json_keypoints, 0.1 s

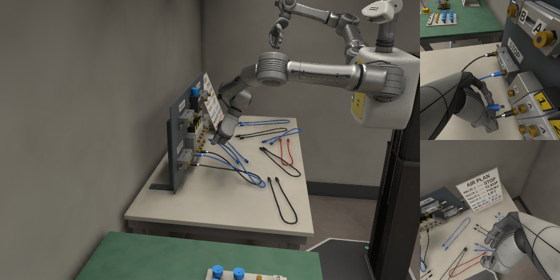R 464 -498 505, -13 74 -66, 60 -47 -64, 24, tips 15 30 134, 25 71 135, 6 70 135, -11 71 131. L 715 48 142, 51 -33 -80, 3 -92 40, 0, tips 18 -40 123, 24 -62 123, 7 -49 67, -11 -47 60. Base. Camera 471 1555 759, 16 -91 -37, -99 -17 0
{"right": {"points": [479.3, -586.5, 584.3, 450.8, -487.6, 518.9, 477.2, -508.3, 490.7], "thumb": [15.2, 30.5, 134.4], "index": [24.7, 70.5, 135.1], "middle": [6.4, 70.4, 135.1], "ring": [-11.2, 71.1, 131.4]}, "left": {"points": [654.4, 88.0, 237.2, 715.7, 39.3, 145.7, 715.1, 57.7, 137.8], "thumb": [17.8, -39.8, 122.7], "index": [23.6, -61.8, 122.7], "middle": [6.8, -49.0, 67.2], "ring": [-10.9, -47.0, 59.6]}, "base": [0.0, 0.0, 0.000]}

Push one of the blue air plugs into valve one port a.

{"right": {"points": [479.3, -586.3, 584.4, 450.7, -487.3, 519.0, 477.1, -508.0, 490.8], "thumb": [15.4, 29.9, 133.7], "index": [24.8, 70.7, 135.2], "middle": [6.4, 71.0, 135.2]}, "left": {"points": [671.1, 78.6, 231.2, 731.8, 26.9, 141.0, 731.6, 45.1, 132.6], "thumb": [20.3, -66.3, 108.1], "index": [24.1, -38.7, 106.7], "middle": [6.8, -49.0, 67.8], "ring": [-10.8, -46.9, 59.4]}}
